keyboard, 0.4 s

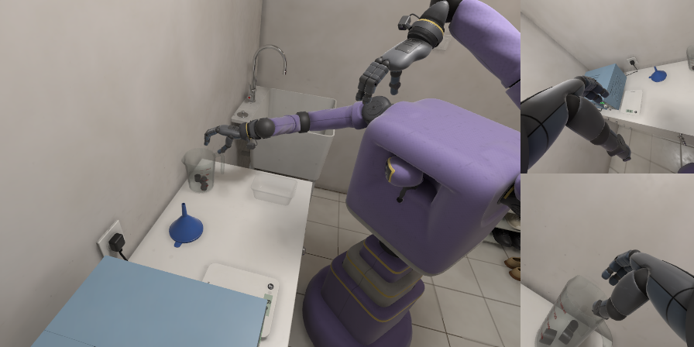R -123 573 885, -56 83 0, -81 -55 18, 40, tips 16 12 105, 26 68 106, 7 68 106. L 283 220 600, 0 100 0, 85 0 52, 83, tips 17 11 104, 26 -92 107, 7 -92 107. Camera 775, 5 61 79, 100 -8 0

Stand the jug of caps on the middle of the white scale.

R> d7 f6 s3 i3 e2 l6
